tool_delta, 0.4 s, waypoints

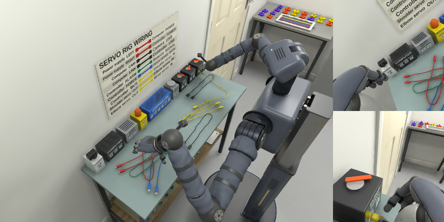R 266 1105 1447, -37 87 33, 58 -6 81, 4, tips 17 33 123, 16 60 124, 7 45 63, -10 43 56, -22 42 51. L -57 851 558, 0 100 0, 82 0 -58, 96, tips 15 12 123, 21 -106 124, 4 -106 125, -13 -107 122, -28 -104 102. Base. Camera 1172, 0 73 68, 100 0 0

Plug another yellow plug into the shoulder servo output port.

R492457475487476532504t499498501i499503501m500498506r500498506l500497505 L500500500 B500500500
